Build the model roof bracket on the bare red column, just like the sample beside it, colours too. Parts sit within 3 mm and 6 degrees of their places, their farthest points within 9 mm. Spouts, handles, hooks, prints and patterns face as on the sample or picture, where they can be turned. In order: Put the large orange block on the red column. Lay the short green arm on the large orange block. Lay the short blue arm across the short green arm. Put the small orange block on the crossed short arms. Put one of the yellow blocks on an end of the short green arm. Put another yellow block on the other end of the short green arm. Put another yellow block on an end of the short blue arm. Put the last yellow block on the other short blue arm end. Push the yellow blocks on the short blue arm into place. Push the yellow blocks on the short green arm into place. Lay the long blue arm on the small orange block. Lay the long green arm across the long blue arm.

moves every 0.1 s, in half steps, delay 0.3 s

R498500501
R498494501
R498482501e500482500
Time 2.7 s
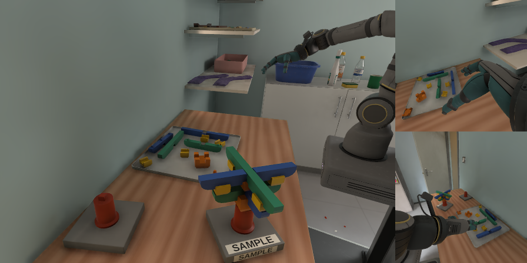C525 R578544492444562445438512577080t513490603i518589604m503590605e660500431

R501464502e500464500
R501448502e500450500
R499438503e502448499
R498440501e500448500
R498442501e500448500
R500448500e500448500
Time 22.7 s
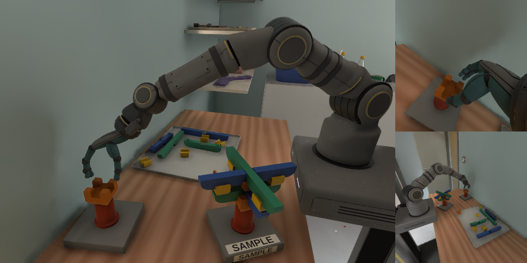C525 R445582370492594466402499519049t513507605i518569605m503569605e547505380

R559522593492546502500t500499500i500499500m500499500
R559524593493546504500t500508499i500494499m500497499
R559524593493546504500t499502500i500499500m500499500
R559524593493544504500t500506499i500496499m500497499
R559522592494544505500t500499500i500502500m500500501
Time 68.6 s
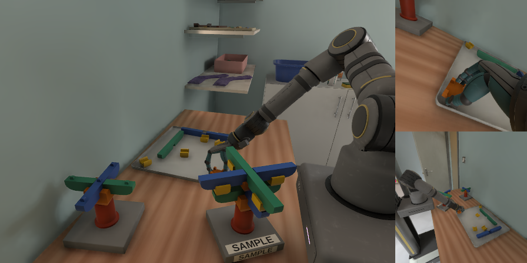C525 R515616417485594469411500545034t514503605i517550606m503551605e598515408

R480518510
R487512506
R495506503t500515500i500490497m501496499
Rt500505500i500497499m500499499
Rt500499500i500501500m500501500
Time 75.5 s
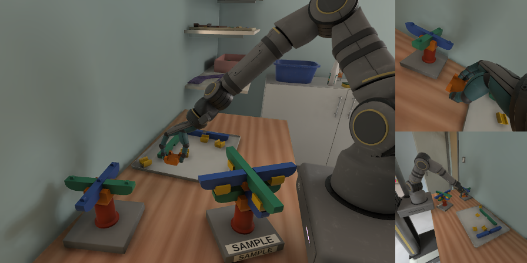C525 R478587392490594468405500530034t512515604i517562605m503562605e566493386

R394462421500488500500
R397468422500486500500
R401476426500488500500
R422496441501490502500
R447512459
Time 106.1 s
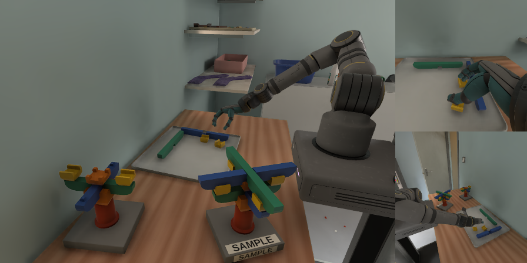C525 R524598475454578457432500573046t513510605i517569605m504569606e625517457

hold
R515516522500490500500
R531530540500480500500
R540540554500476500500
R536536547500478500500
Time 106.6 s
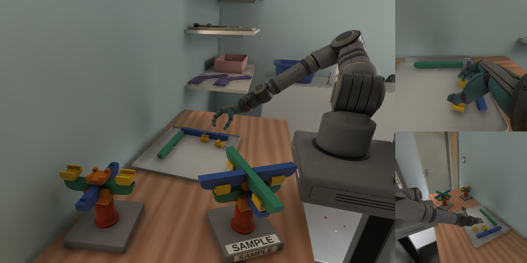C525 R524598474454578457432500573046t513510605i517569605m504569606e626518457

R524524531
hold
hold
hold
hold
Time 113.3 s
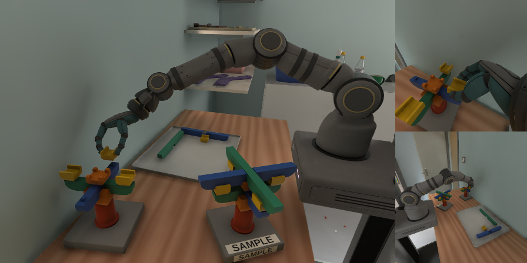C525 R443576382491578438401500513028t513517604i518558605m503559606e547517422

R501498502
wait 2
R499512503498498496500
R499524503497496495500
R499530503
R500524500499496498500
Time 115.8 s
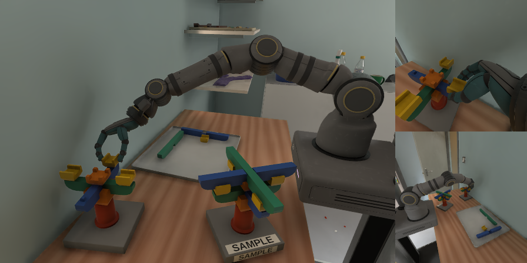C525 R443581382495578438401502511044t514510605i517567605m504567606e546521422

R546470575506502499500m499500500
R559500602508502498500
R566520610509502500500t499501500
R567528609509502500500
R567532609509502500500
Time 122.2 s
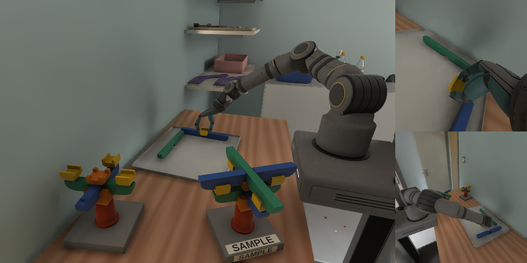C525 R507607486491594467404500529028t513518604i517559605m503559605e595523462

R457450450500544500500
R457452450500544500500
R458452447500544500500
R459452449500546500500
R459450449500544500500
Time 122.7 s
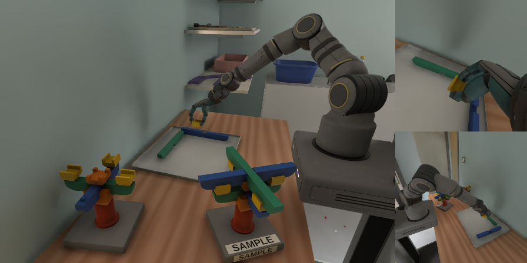C525 R498594476481594472418500558028t513518604i517559605m503559605e586503450

R460450451500544500500
R461452452500542500500
R462454454500540500500
R462454454502540499500e446500359
R459452453502540499500t500518496e453514360
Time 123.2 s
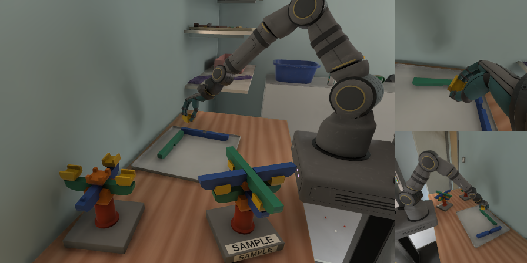C525 R489584465473594479442501582028t513518604i517559605m503559605e571491423

R458450451502544499500e460528364
R457450450502544499500
R457450450502544499500
R462454454502540499500
R468464462502532499500
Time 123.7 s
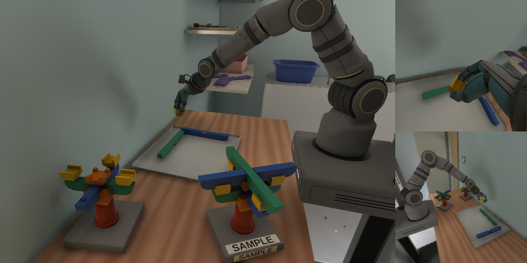C525 R481574455468594489470501596028t512518604i517559605m503559605e561493394

R479476475502522499500
R489488487
hold
hold
hold
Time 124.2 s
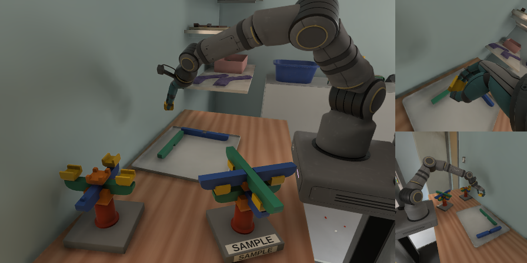C525 R474566447466594497492500600028t512518604i517559605m503559605e557501381

hold
hold
R503502505
hold
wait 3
B500502500
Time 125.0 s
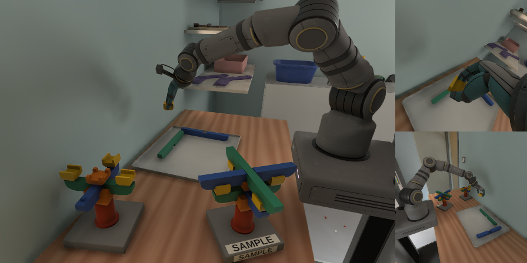C525 R474567448467594497492500600028t512518604i517559605m503559605e557501381

B500509500
B501520500
B501531500
B501541500
B501549499
B501556499
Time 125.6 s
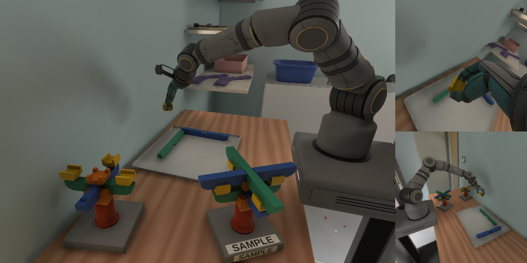C525 R473567443466594497492501600028t512518604i517559605m503559605e555501374

B501562500
B502567500
B502570499
B502571499
B501570500
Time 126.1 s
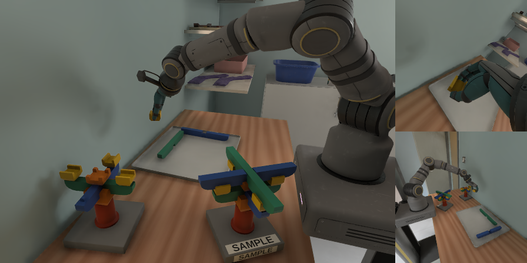C525 R465567416466594497492500600028t512518604i517559605m503559605e546501346

Rt502518496 B501568500
B502564499
B502558499
B501551500
B501543500
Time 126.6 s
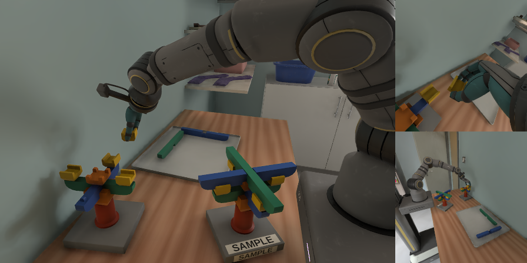C525 R454567381467594497493500600028t512518604i517559605m503559605e535501312

B501533500
B501523500
B500513500
hold
hold
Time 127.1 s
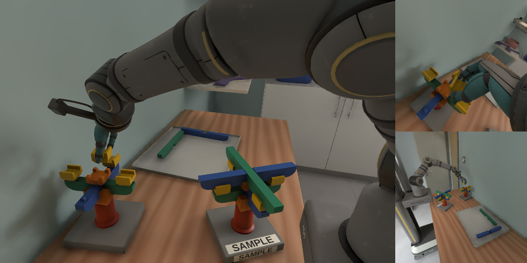C525 R446567360467594497493500600028t512518604i517559605m503559605e528501292

hold
hold
hold
hold
hold
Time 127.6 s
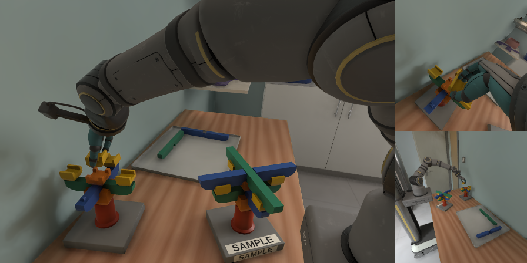C525 R446567358467594497493500600028t512518604i517559605m503559605e528501291

R490508485500510500500
R480518468500520500500
R467530452500528500500
R466536450500530500500
R474544461500524500500
R485546478
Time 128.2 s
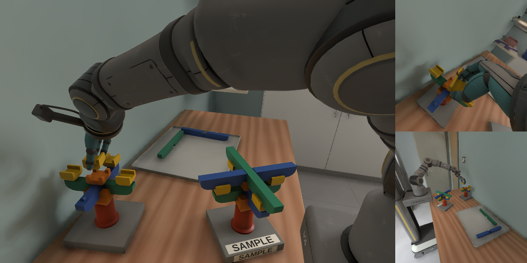C525 R444569355466594500500500600028t512518604i517559605m503559605e525506287

R494532492498506501500
hold
hold
R501500502
hold
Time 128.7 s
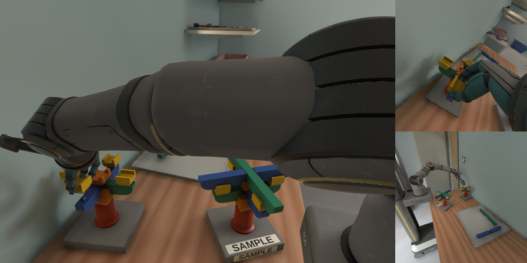C525 R439577348467594504513501599028t512518604i517559605m503559605e521514285

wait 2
R502512504498498501500
R504524504495496503500
R504530504495496503500
R504526503
R500516500
hold
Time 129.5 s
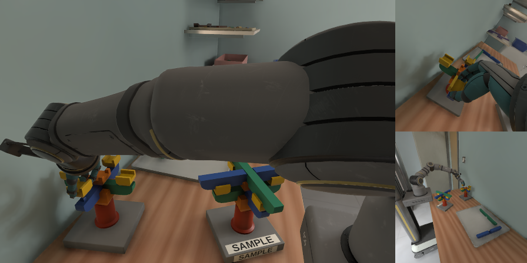C525 R440580348466594502512503599028t512518604i517559605m503559605e521514285

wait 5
Rt501509498i500494499m500496499
Rt500499500i500499500m500499500
Ri500501500m500501500
R501500502499500498500t500499500i500502500m500502500
Rt500499500i500503500m500503500
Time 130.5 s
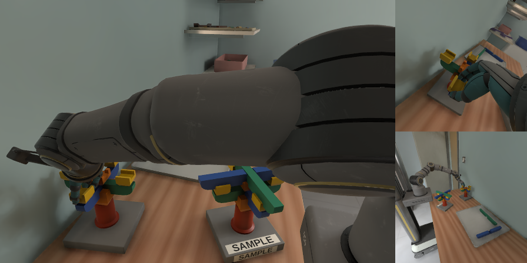C525 R440583348465594501511503599030t512517604i517559605m503559605e521515285

Rt500498500i500503500m500503500
Rt500494500i500506500m500507500
R501494502t500496500
R499472503m501504500
R500450504499500498500
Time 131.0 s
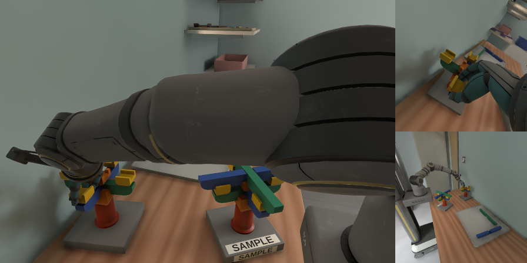C525 R440583348466594500511504599037t512513605i517564605m503564606e521515286

R501446515500498491500t500494500i500507500m501506500
R503460528501498484500t500489500i500512500m500512500
R502486546503498474500t500484500i500516500m500516500
R503508556505500469500t501483499i500514500m500517500
R504520563505500464500
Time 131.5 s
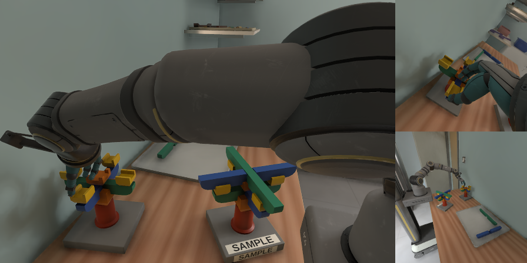C525 R440575350470595500511503599054t512506605i517573605m504573606e521512288

R503524561505500464500i500506499
R505524551503500470500
R503522538503500479500
R503514523501500488500
hold
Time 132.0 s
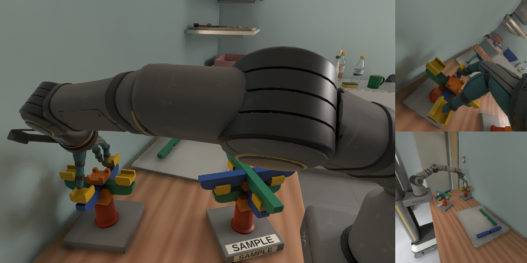C525 R441578362495600503511497599080t513490603i518589604m504589606e514521301

hold
Rm500500499
hold
hold
Rt500497499i500505498m499502499
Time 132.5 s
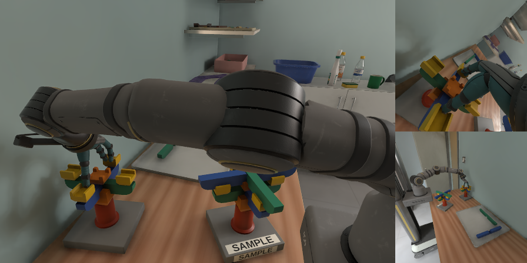C525 R442580365500600504510496599080t513490603i517588605m504589606e512524304

Rt500491495i500512494m499508496
Rt500484491i500516491m499511494
Rt499484488i501518487m500517489
Rt500488490m500512491
Rm500511492
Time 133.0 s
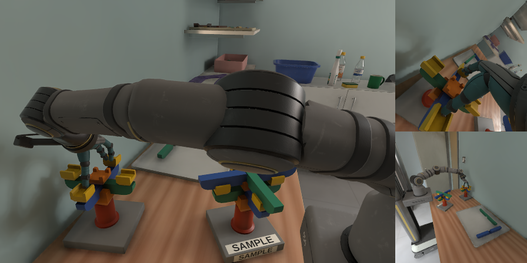C525 R442580365500600504510496599080t513481599i517596601m503595602e512524304

Rt500497497i500504496
hold
R501500502t500501501i500499501m500499501
R501510502t500503502i500497502
R500518500499500498500t500502502i500498502
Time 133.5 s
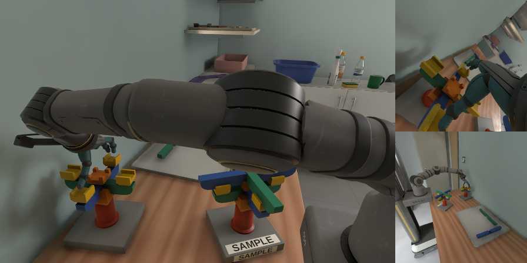C525 R442580365500600504510496599080t513469589i518610590m503611591e512524304

R500522500t500504503i500496502m500498501
R500520500t500499500i500500499m500499500
R501520502t500499499i500501499
R501522502
R501522502
R501524502t500501501m499500501
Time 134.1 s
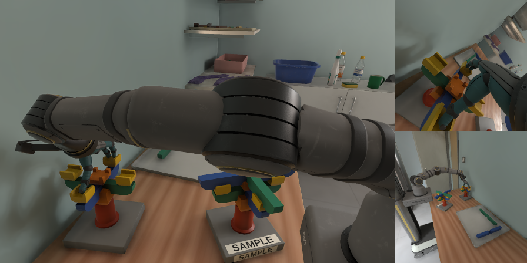C525 R442583365501600504510496599080t513471591i517607592m504608592e512526304

Ri502500501
R500522500m498499502
Rt499502502i502499501m498498502
Rt499502503m498497503
Rt499503503m497496503
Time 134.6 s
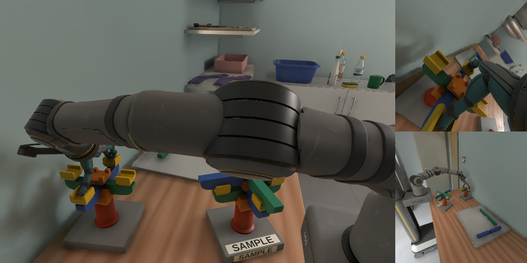C525 R442585365500600503510497599080t513469589i517609591m505610591e512526305

Ri503498501
Rt499504503m497495503
Rt500504504
hold
Ri503499501m496495503
Rt499505504m496494504
R500520500
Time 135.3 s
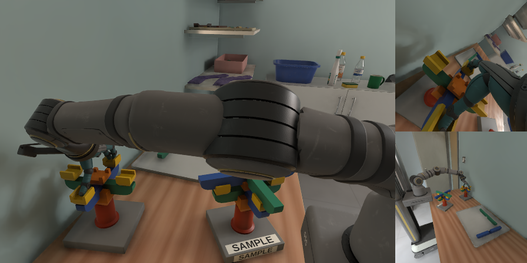C525 R442585365500600503510497599080t513469590i517608591m505610592e512526305

R500512500i504499501m496494504
R500500500m496494504
R500486500500500500500m496494503
R500472500499500503500t499504503m496494503
R502466499496500506500i504501500m496495502
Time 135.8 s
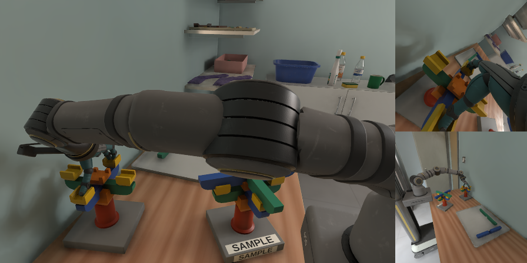C525 R442584365500600503510497599080t512470590i517606593m504609593e512526305

R502466499495498507500t500499499i504503499m496497501
R502480499496484506500t501498498i505503498m496500499
R500490500499466503500i505504497
R501496502503442501500t501498499m496502498
R501496502504422500500m496503498
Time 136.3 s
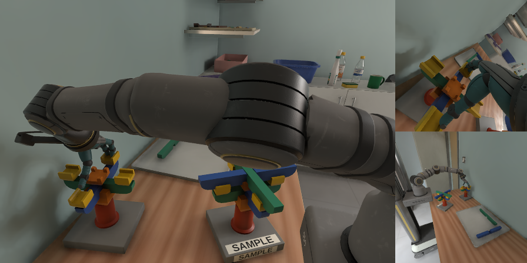C525 R442579365497600500508500600080t512473592i517605594m504603596e513521303

R503500501504406498500i502502499m499503498
R503502501502396499500i497500500m503503499
R503502501502390499500i496499501
R501500502503388501500
R498496501505392502500
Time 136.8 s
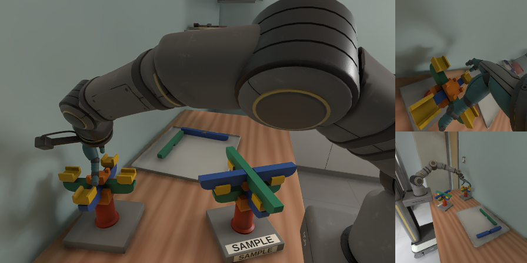C525 R442579365497600500452499588080t513471591i521609591m501607593e521506304

R496492502504400503500
R497490504504416503500
R497494504501434502500
R499508503499460503500
R499522503
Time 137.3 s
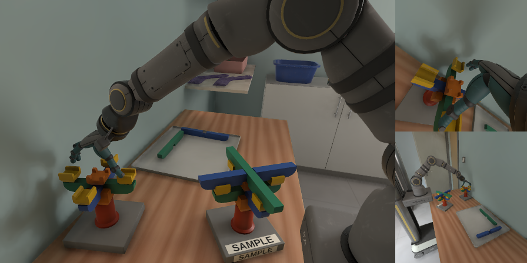C525 R442579364498600501404497528080t513471591i518608592m503608593e532497331

R501528502
R501526502
R501524502
R502524499
R502526499
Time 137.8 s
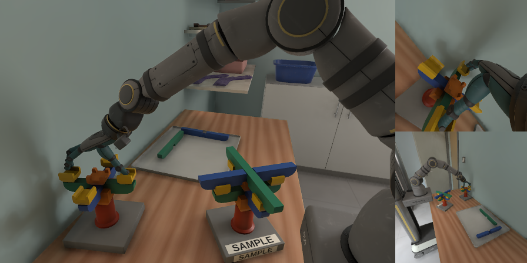C525 R441582365496600501401496511080t513471591i518608592m503609593e534500339

R500530500m501498502
R499530498m501496503
Rt500501501m502495503
Rt500502502m502494504
R500526496498498496500i502499500m502493504
